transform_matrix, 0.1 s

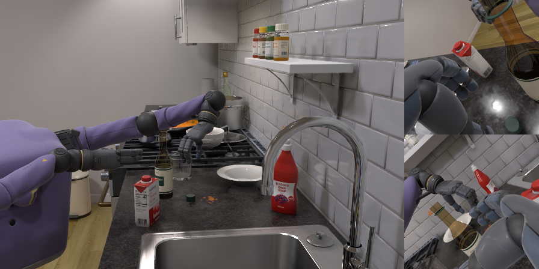R 439 262 169, -23 96 -15, 97 23 -1, 83, tips 17 -12 104, 26 92 107, 7 92 107. L 582 418 146, -1 -5 -100, -11 99 -5, 50, tips 17 -7 105, 26 -73 107, 7 -73 107. Camera 1397 -519 494, -62 75 -22, 77 64 -1
right matrix: -0.028 0.972 -0.233 0.439 0.145 0.235 0.961 0.262 0.989 -0.007 -0.148 0.169; gripper: 0.083; thumb: 0.017 -0.012 0.104; index: 0.026 0.092 0.107; middle: 0.007 0.092 0.107
left matrix: -0.994 -0.106 -0.007 0.582 -0.106 0.993 -0.049 0.418 0.012 -0.048 -0.999 0.146; gripper: 0.050; thumb: 0.017 -0.007 0.105; index: 0.026 -0.073 0.107; middle: 0.007 -0.073 0.107

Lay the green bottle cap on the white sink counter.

right matrix: -0.027 0.972 -0.233 0.440 0.146 0.234 0.961 0.262 0.989 -0.008 -0.148 0.168; index: 0.026 0.092 0.106
left matrix: -0.990 -0.138 -0.008 0.583 -0.138 0.989 -0.050 0.419 0.015 -0.048 -0.999 0.156; thumb: 0.017 -0.008 0.105
